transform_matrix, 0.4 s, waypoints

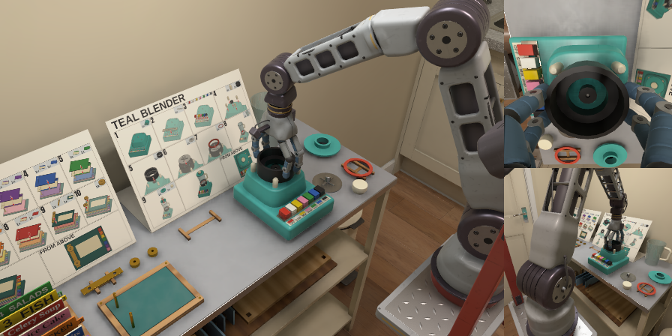R 811 145 140, 0 -1 -100, 100 0 0, 88, tips 19 -53 147, 18 51 147, -18 51 147, -18 -53 147. Base. Camera 139 881 924, 56 -54 -63, -68 -73 2
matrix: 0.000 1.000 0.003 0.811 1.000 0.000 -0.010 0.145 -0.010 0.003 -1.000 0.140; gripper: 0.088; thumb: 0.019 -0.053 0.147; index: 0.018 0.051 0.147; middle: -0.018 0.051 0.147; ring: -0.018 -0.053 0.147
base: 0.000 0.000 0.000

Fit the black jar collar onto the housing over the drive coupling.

matrix: 0.000 1.000 0.004 0.811 1.000 0.000 -0.010 0.145 -0.010 0.004 -1.000 0.137; gripper: 0.073; thumb: 0.019 -0.037 0.147; index: 0.018 0.023 0.145; middle: -0.018 0.022 0.144; ring: -0.018 -0.021 0.144
